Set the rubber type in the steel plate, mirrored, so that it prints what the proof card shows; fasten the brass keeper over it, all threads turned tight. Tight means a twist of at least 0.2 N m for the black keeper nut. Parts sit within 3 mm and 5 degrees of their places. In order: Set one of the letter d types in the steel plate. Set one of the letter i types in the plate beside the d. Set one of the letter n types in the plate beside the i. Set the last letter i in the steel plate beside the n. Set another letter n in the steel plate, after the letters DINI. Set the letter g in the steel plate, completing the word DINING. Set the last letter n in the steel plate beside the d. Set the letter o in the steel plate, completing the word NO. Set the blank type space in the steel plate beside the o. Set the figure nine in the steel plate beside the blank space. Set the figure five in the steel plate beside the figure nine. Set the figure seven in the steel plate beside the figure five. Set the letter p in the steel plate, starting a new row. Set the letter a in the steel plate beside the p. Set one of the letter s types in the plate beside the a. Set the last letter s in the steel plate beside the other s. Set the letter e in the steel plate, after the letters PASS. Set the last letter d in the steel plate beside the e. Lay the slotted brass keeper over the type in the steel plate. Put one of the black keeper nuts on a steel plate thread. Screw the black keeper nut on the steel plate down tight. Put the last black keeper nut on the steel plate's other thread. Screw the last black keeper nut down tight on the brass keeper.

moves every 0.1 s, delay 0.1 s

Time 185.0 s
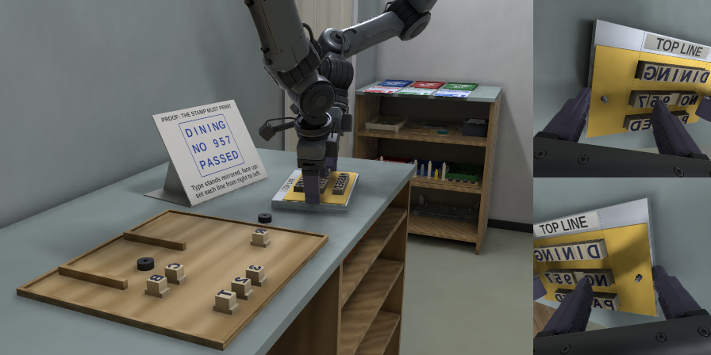C516 R533583567491593464523537590074e590501644 L523582528509593536522463590074e494471446

R501490504500501500500 L499491496
R503484505501502500500 L497485497498500500500
R511481515503505499500 L485484490494499501500
R520482529504510498500 L474487481490498503500e493481502
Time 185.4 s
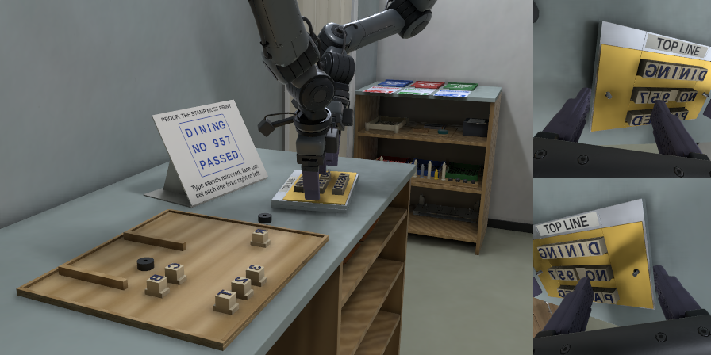C516 R534579569490593464524537590074e592499646 L522578526509593535522464590074e494469444

R528487541506515498500 L468493476487497503500
R534491547508518496500 L466499474485497503500
R536493549509521495500 L465502473484498503500
R536493549509523494500 L466503474485498503500
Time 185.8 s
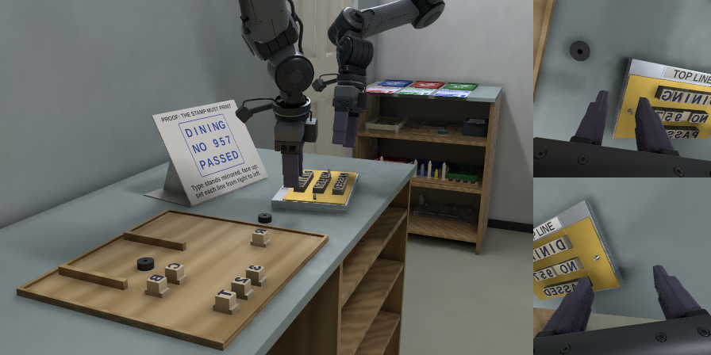C516 R545572585487596475544528585074e604493656 L509575516503598518520481596035e491462445

R537493549509523493500 L474511480488498502500
R537493549508522492500 L484520487492498501500
R536493547507520493500 L493520494
R534494544506518493500 L499515498e499506509
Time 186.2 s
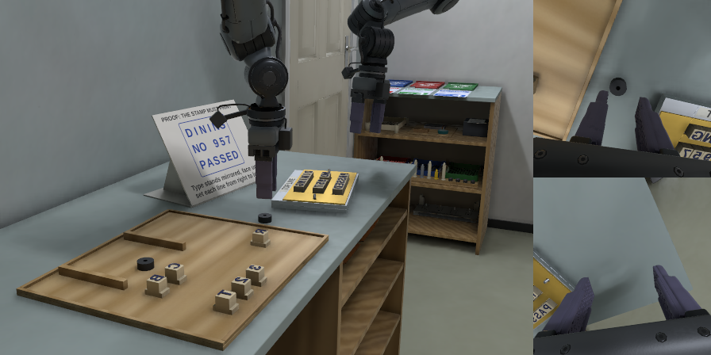C516 R561569607492599492573512568074e618483664 L498580508500600501517499599035e489462450

R528495536504513494500 L500508499
R522495529502509496500
R515497520501506498500
R510498512501503499500
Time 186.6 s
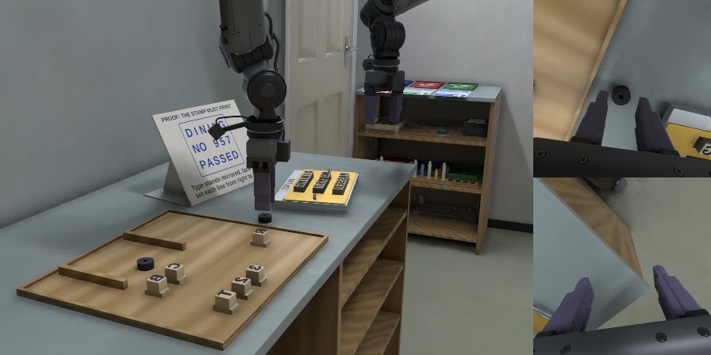C516 R574566623499600499586502551074e629472668 L497584507500600500517500599035e488463452

R505499505
R501500502
hold
hold
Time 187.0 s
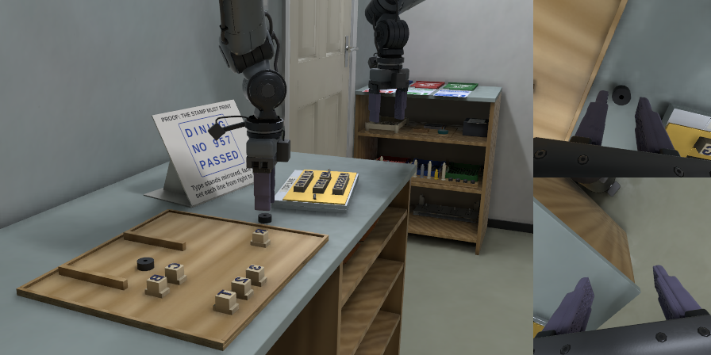C516 R577566627500600500587500549074e632470669 L497584507500600500517500599035e488463452

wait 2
L500508500
L500516499
L501516499
L500512500
